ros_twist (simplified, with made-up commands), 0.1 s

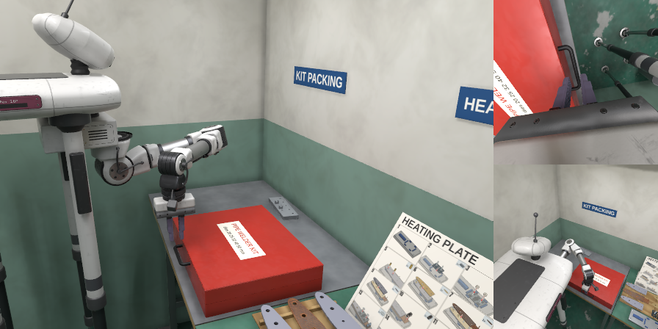R 342 -277 131, 1 -1 -100, -98 17 -1, 19. Base. Camera -6 -1250 676, 49 82 -30, 86 -51 1

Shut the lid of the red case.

twist: {linear: {x: 0.000, y: 0.000, z: 0.065}, angular: {x: 0.00, y: 0.00, z: 0.00}}
gripper: {position: 0.019}
cmd_vel: {linear: {x: 0.000, y: 0.000}, angular: {z: 0.00}}
